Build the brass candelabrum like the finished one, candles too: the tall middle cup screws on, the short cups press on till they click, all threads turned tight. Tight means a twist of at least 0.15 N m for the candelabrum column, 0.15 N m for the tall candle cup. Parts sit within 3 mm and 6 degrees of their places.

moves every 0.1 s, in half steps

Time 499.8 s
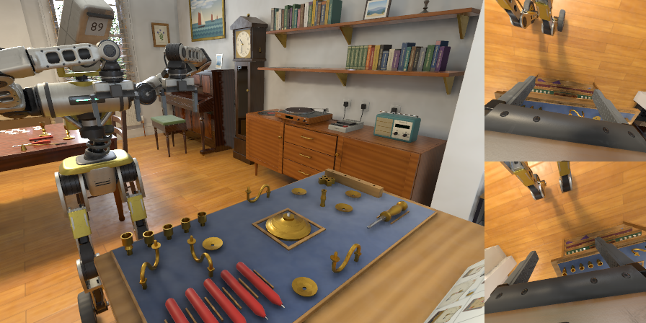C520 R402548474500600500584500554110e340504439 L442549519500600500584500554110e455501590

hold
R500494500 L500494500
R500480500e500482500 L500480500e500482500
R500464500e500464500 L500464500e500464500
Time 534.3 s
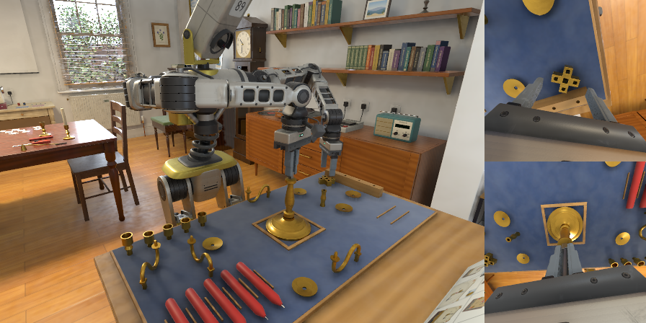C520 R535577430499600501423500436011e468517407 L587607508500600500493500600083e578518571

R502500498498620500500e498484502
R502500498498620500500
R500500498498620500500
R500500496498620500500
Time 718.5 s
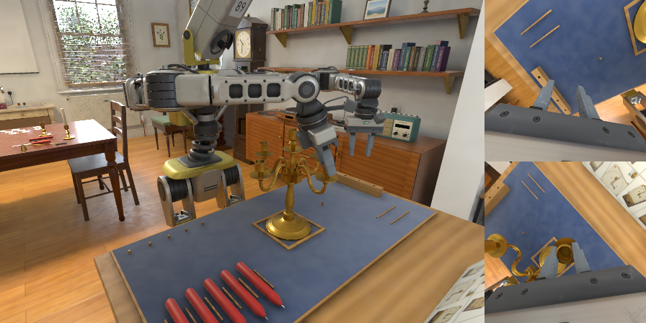C520 R554565407538592508512504401026e462516403 L601578472500600500401500514043e590521544

R500508498504500502500
R502514498508500505500
R502518498509500507500
R502518498507500507500
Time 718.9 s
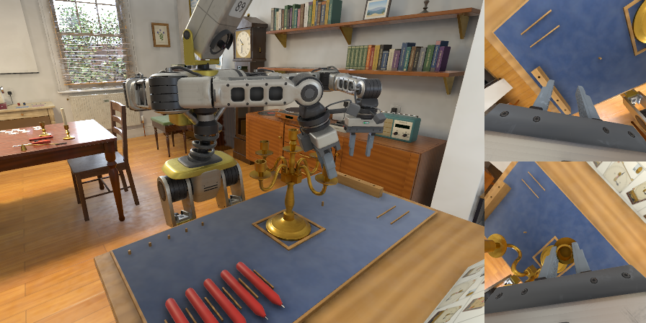C520 R555566406536593512512508401026e463517404 L601578472500600500401500514043e590521544

R502522498507500507500
R502528498507498507500
R500532498507500507500
R500534500505500507500
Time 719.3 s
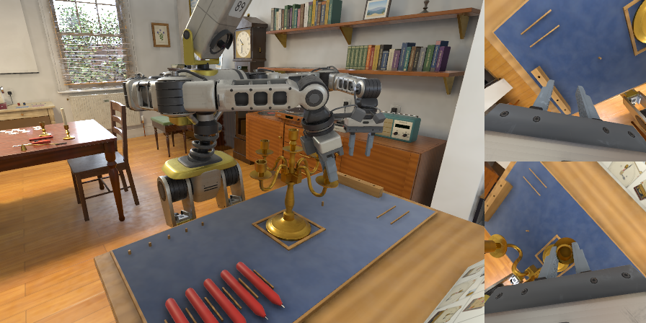C520 R555568406533593517512514402026e466519405 L601578472500600500401500514043e590521544

R500538500
R500540500501500506500
R498540500
hold
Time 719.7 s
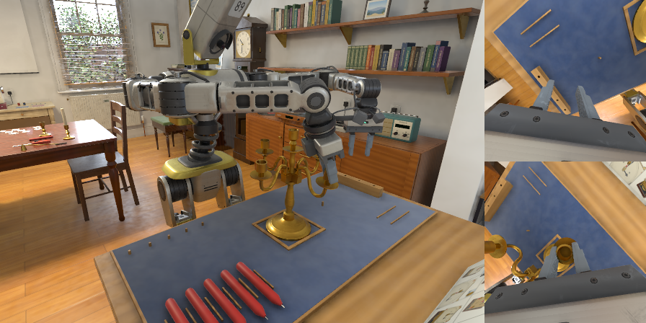C520 R555569406532593519511516402026e467520406 L600578473500600500401500514043e590521544

hold
R498524502498498502500
R498512502494498499500
R498502502490500497500
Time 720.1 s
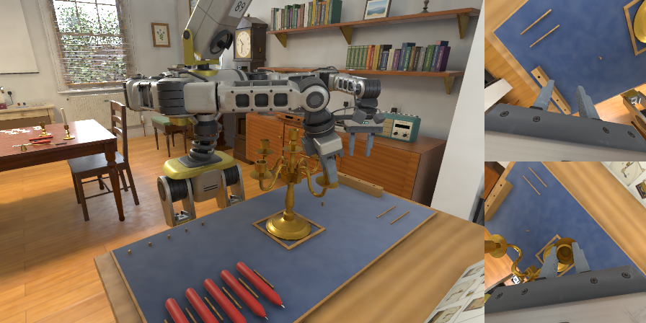C520 R555568406532593517512514402026e466519405 L601578472500600500401500514043e590521544

R498494504488500495500
R498490504488500495500
R498490502490500495517
R498494500494500495500
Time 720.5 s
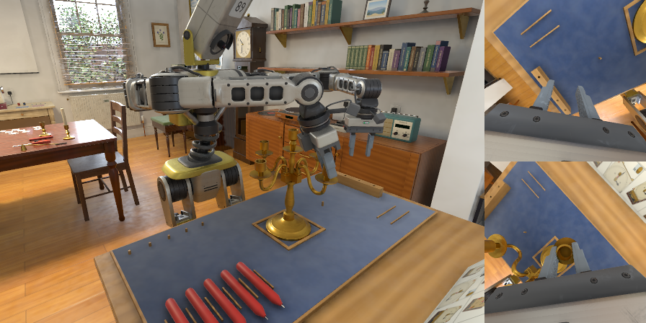C520 R555566407536593511512507401026e463517403 L601578472500600500401500514043e590521544

hold
hold
hold
R500500502
hold
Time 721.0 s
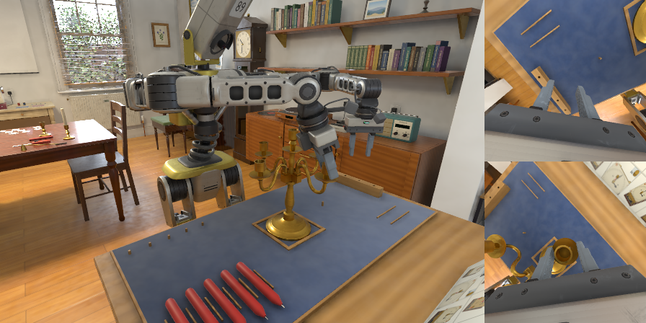C520 R555566407537592509512505401043e462516403 L601578472500600500401500514043e590521544

hold
hold
R494486499
R490472497e490480497
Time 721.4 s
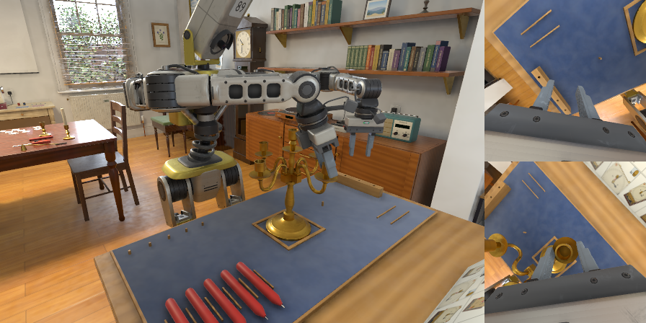C520 R554564407537592509512505401043e462516403 L601578472500600500401500514043e590521544

R486464497e488474497
R483466494500502502500
R469480485499514508500
R452500475498526516500
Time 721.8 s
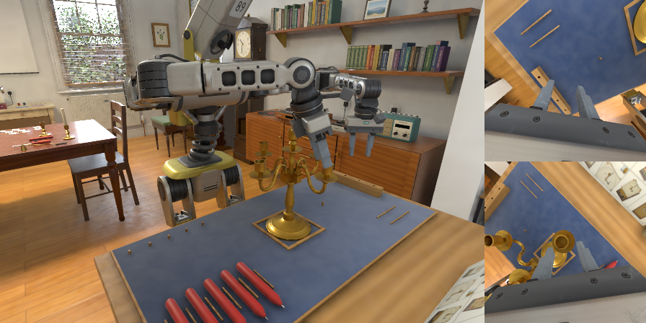C520 R549558404534594507505505400043e458511402 L601578472500600500401500514043e590521544

R430526462498538522500
R412548453499546526493
R407566448503552528500
R413578449505552529500
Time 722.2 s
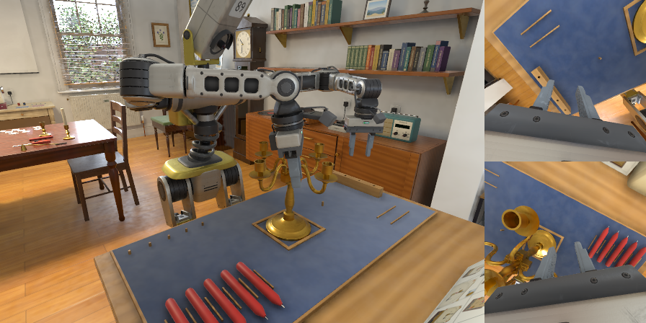C520 R531569395517599499470504405036e450510398 L601578472500600500401500514043e590521544

R421588449507552529500
R429594450509552527496
R439598451511550525500
R447600450514546522500
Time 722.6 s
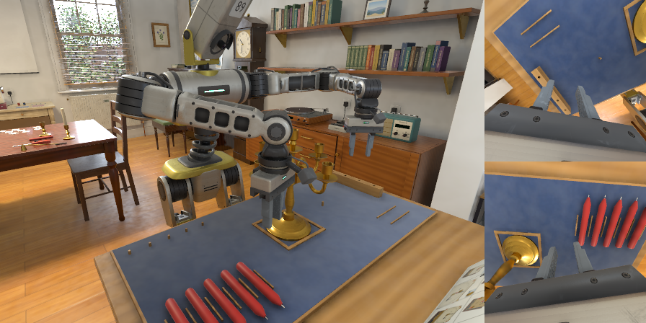C520 R516589384498600504437501422032e448518396 L601578472500600500401500514043e590521544

R453596451514542520500
R459590451512538515500
R472572463509526509500
R481552474504514504500
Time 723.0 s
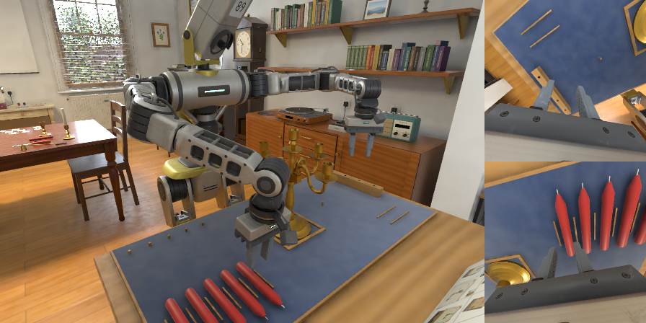C520 R509605376490599514421501439032e452531398 L601578472500600500401500514043e590521544

R491526487
hold
hold
hold
R502518500
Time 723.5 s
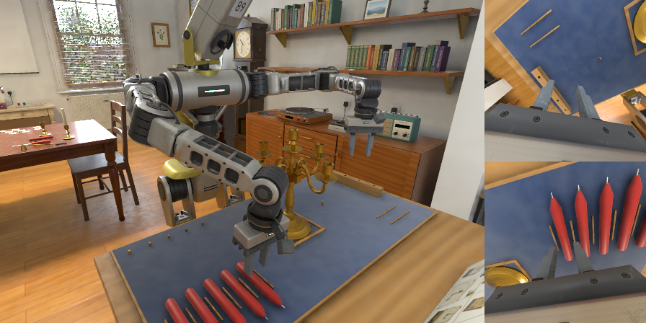C520 R508609374490599514420500440032e452533398 L601578472500600500401500514043e590521544

R502538502
R502550502
R500544500
R500526500500500500500
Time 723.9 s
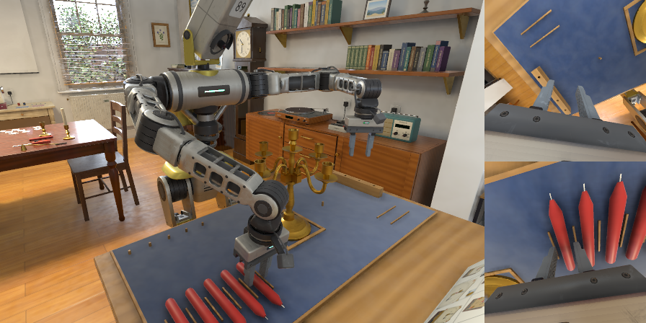C520 R508618374490599514420500440032e455538400 L601578472500600500401500514043e590521544

hold
hold
R500500500500500500485
hold
